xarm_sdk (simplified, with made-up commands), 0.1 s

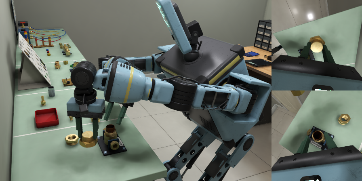R 531 24 112, 54 35 -77, 54 -84 -1, 50. L 677 157 163, 0 2 -100, 82 -57 -1, 40. Base. Camera 898 894 655, -43 -81 -40, -88 47 2
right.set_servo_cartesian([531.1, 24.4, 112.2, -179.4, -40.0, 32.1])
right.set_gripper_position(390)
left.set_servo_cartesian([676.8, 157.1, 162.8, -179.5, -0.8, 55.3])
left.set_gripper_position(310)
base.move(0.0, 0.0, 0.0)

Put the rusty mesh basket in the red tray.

right.set_servo_cartesian([542.8, 29.8, 92.5, -179.5, -40.2, 32.2])
left.set_servo_cartesian([676.5, 157.3, 163.4, -179.5, -0.8, 55.3])
left.set_gripper_position(215)
base.move(-0.2, 0.1, 0.0)
